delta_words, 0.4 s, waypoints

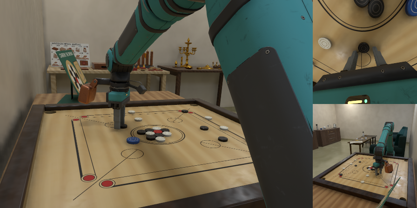R -120 275 820, 0 100 0, -14 0 -99, 45. Base. Camera 289, 1 23 97, 100 -5 0

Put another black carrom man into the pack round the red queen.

R right 2 up 2 away 1 close 18 B500500500
